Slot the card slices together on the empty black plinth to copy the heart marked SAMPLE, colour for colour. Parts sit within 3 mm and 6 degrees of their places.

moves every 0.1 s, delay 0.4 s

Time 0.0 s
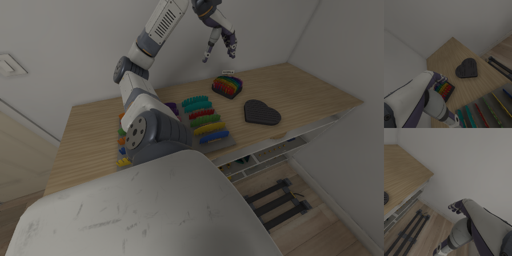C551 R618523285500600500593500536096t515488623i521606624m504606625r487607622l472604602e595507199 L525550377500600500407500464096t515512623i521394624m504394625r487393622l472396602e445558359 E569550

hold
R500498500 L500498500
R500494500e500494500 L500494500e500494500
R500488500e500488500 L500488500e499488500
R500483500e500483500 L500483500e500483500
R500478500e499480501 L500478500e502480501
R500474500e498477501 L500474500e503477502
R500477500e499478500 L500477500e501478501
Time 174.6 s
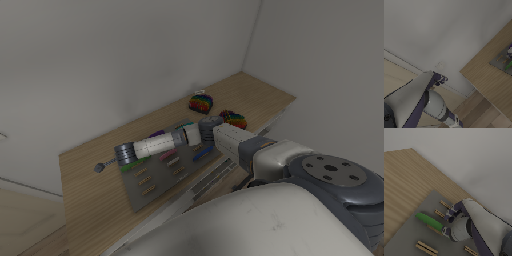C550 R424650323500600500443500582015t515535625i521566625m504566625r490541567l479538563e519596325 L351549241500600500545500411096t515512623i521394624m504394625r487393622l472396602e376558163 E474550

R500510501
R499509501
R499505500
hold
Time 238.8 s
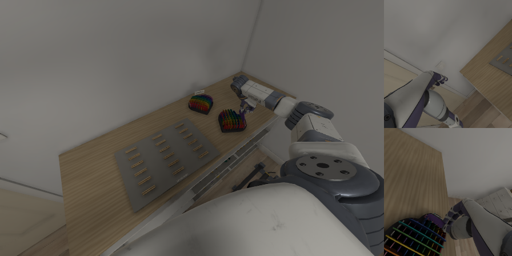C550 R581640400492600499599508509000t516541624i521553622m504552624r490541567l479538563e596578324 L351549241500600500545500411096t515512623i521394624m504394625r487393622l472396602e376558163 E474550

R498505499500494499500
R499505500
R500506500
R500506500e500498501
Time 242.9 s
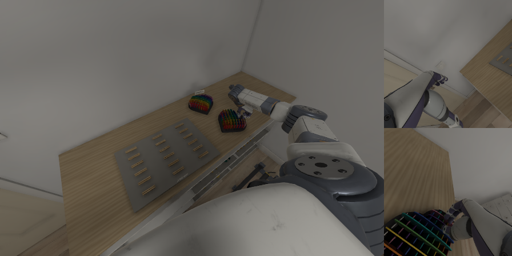C550 R581651400493600498598507517012t515538624i522567623m505564625r490541567l479538563e595581323 L351549241500600500545500411096t515512623i521394624m504394625r487393622l472396602e376558163 E474550

R501491500t501503500
Ri499497501m500501501
hold
Ri500499501
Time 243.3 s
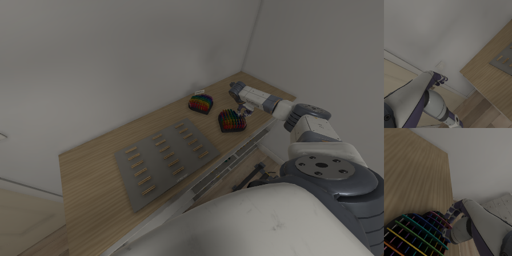C550 R580645400492600499598508517019t514532624i522568623m504565625r490541567l479538563e597578323 L351549241500600500545500411096t515512623i521394624m504394625r487393622l472396602e376558163 E474550

R497496499t500483500i503511501m503510500r500499499l500500498
R493490496t500471500i503524501m503520500
R488482494t500461500i502534501m502529500
R483475492t500467499i501531499m501529501l500501499
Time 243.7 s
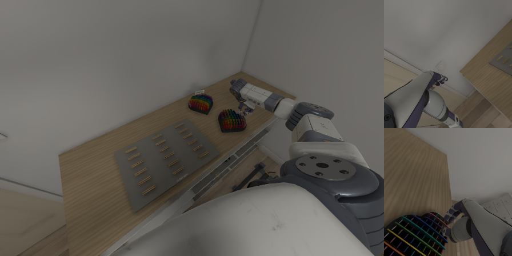C551 R581644400492600499598508517015t515535624i521564624m504566625r490541567l479538563e597578323 L351549241500600500545500411096t515512623i521394624m504394625r487393622l472396602e376558163 E474550

R480471491m500522499
R480471490499499500500t500490498m500512499l500501499
R482474491
R486480493
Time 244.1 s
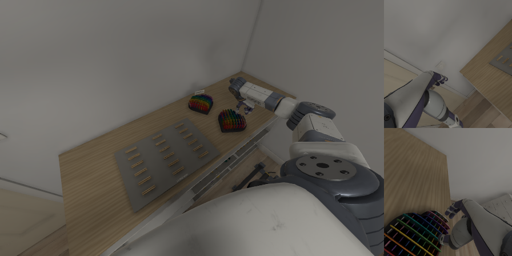C550 R576636397492600499598508517084t515498625i524598626m506594626r490540566l479538561e598577323 L351549241500600500545500411096t515512623i521394624m504394625r487393622l472396602e376558163 E474550

R491488496
hold
hold
hold
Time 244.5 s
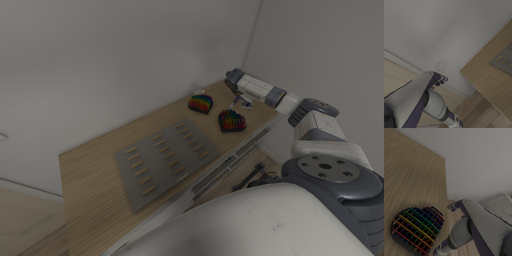C550 R569626394493600498598508518096t515488623i524606624m506606625r490540566l478539560e598574324 L351549241500600500545500411096t515512623i521394624m504394625r487393622l472396602e376558163 E474550

hold
R500500499
hold
hold
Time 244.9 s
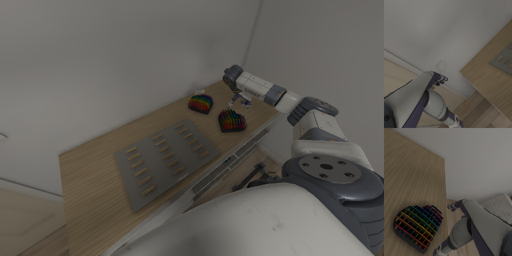C551 R567624393492600498598508518096t515488623i524606624m506606625r490540566l478539560e597574324 L351549241500600500545500411096t515512623i521394624m504394625r487393622l472396602e376558163 E474550

hold
hold
hold
hold
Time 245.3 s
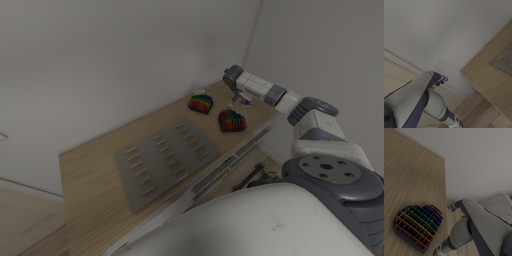C550 R567624393492600498598508518096t515488623i524606624m506606625r490540566l478539560e597574324 L351549241500600500545500411096t515512623i521394624m504394625r487393622l472396602e376558163 E474550

hold
hold
hold
hold
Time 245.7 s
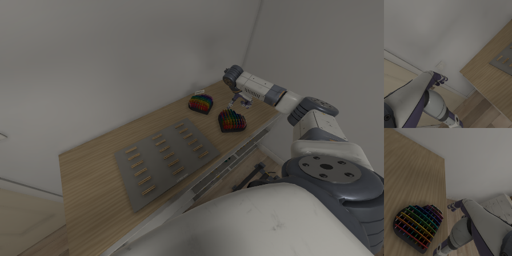C550 R567624393492600498598508518096t515488623i524606624m506606625r490540566l478539560e597574324 L351549241500600500545500411096t515512623i521394624m504394625r487393622l472396602e376558163 E474550

hold
hold
hold
hold
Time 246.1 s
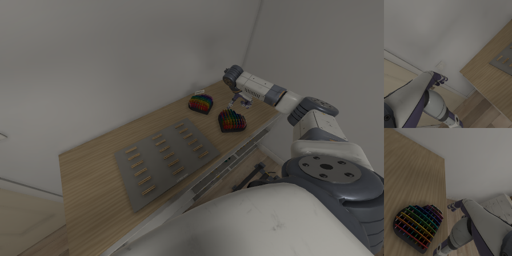C550 R567624393492600498598508518096t515488623i524606624m506606625r490540566l478539560e597574324 L351549241500600500545500411096t515512623i521394624m504394625r487393622l472396602e376558163 E474550

done
